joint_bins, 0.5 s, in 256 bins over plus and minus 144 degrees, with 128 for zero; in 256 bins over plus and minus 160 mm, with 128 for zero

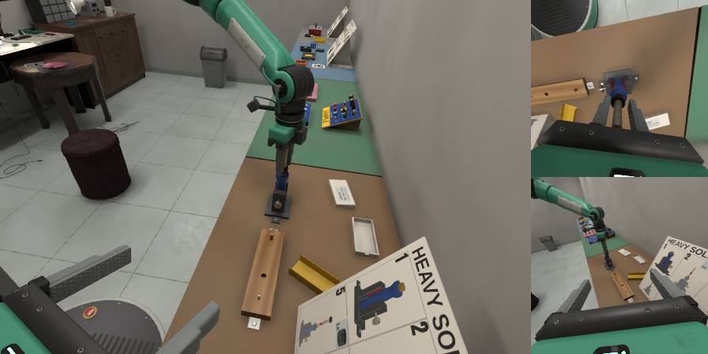R joints 1 7 1 128 -113 79 -46, 484 -96 316, 40 87 -30, 91 -41 5, 110. L joints 86 54 -114 93 -94 63 -163, 586 368 155, 0 -1 -100, 39 92 -1, 33. Torso joints 800. Camera 591 -229 564, -7 79 -61, 99 13 5

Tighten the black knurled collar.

128 128 128 128 128 128 128 255 127 128 129 128 127 128 170 76 130
